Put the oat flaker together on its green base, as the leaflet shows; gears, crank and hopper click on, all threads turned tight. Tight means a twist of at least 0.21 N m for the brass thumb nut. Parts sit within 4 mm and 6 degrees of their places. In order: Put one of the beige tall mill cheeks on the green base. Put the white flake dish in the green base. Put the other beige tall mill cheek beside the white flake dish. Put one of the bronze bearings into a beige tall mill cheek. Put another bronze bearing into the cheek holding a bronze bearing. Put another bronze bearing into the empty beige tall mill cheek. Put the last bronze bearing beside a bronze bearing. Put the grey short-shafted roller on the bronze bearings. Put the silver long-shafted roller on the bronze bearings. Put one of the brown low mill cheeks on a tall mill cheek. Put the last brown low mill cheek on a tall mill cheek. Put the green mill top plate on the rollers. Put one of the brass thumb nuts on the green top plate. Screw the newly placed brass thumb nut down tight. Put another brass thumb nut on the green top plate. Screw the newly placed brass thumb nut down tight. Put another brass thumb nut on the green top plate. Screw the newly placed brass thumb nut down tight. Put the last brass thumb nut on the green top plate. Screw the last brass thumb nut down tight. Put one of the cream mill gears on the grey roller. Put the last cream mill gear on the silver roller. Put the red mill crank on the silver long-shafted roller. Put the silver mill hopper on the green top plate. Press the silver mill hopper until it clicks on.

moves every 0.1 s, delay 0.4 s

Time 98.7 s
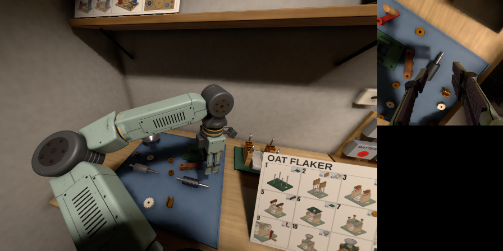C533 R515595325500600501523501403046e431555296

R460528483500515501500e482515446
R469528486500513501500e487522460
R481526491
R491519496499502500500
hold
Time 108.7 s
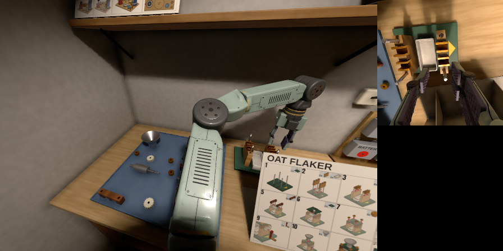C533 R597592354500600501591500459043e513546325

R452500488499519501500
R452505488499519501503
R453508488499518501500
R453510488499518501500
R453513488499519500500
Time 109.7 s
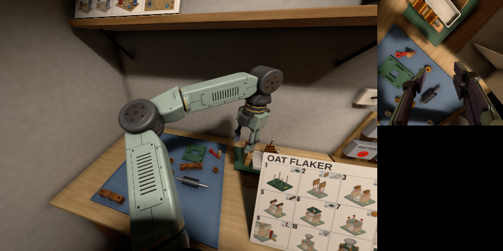C533 R552586343500600501545501411051e467547320

R457521489500519500500e461511471
R458523489500519500500e463509468
R459524489499518501500e466513469
R462525490499518501500e470509468
R464527491500518500500e472511467
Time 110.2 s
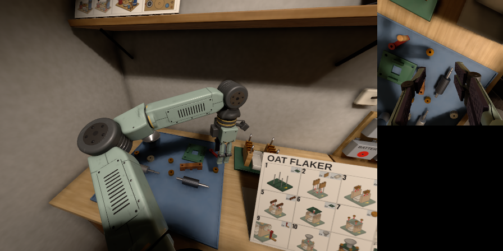C533 R528595337500600500512500401054e445556310

R470526493500514500500e478513473
R480523495500508500500
R489517497
R496508499
hold
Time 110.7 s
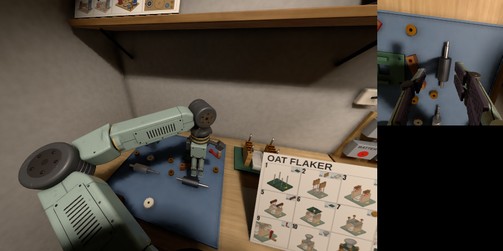C533 R507608331500600500478500402054e427562293

hold
R500500500
R500503500
R500511500499501501500
R500519500
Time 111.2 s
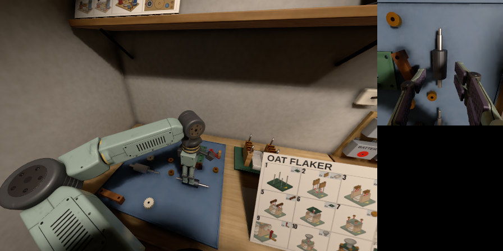C533 R502615330500600500472500404054e422566288

R500525500
R500525500
R500520500
R500514500
R500507500
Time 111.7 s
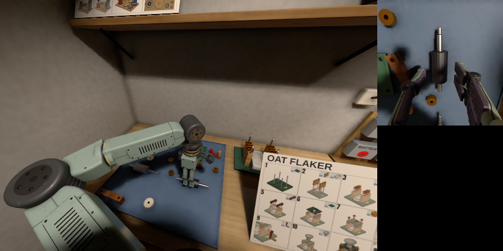C533 R502621330499600499471499404054e422568288

hold
hold
R500500500500500500472
hold
hold
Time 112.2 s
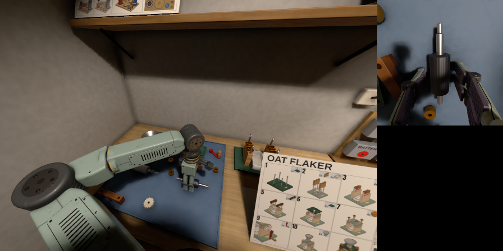C533 R502629330499600499471499404054e422572289

hold
hold
hold
hold
hold
hold
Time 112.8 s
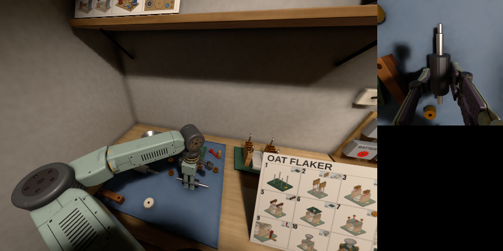C533 R502629330499600499471499404036e422572289

hold
hold
hold
R501488501
R503476503
